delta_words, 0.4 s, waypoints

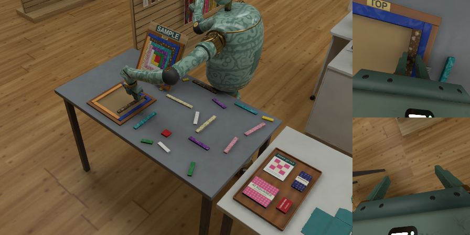R 135 1158 2470, -22 93 31, 77 -3 63, 110. L -231 1257 1563, 15 97 17, 76 0 -65, 20. Base. Camera 1313, 0 67 74, 100 0 0

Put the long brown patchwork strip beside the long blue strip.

R right 0 L down 7 near 1 tipaway 0 close 9 B500500500
